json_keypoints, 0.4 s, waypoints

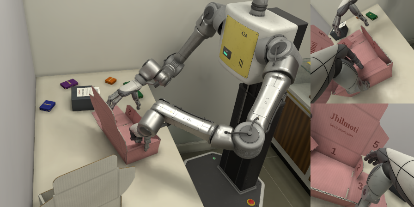R 598 -132 89, 19 12 -97, 98 -3 19, 104, tips 7 -23 126, 25 125 127, 7 126 127, -11 126 123. L 605 99 70, -12 1 -99, -12 99 3, 21, tips 15 -27 134, 17 -82 135, 7 -47 78, -11 -44 70. Base. Camera 1066 1034 1037, -39 -72 -58, -90 43 7
{"right": {"points": [575.6, -146.6, 206.3, 537.6, -130.6, 77.7, 659.1, -133.8, 100.9], "thumb": [7.2, -23.2, 126.4], "index": [24.8, 125.0, 127.1], "middle": [6.5, 125.8, 127.3], "ring": [-11.1, 126.2, 123.0]}, "left": {"points": [618.8, 96.8, 188.8, 602.2, 119.1, 70.3, 607.1, 78.1, 69.1], "thumb": [14.7, -27.2, 134.4], "index": [16.6, -82.3, 135.3], "middle": [6.9, -47.2, 78.4], "ring": [-11.0, -44.1, 69.6]}, "base": [0.0, 0.0, 0.000]}

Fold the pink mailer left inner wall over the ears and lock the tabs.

{"right": {"points": [576.6, -144.0, 195.2, 543.9, -128.0, 65.2, 664.3, -132.2, 93.3], "thumb": [6.5, -24.1, 126.6], "index": [24.9, 125.3, 126.9], "middle": [6.6, 125.1, 127.3]}, "left": {"points": [619.0, 96.8, 188.4, 602.4, 118.4, 69.9, 607.0, 79.1, 68.7], "thumb": [14.1, -29.1, 133.8], "index": [16.6, -81.4, 135.4], "middle": [6.9, -47.2, 78.5], "ring": [-11.0, -44.1, 69.7]}}
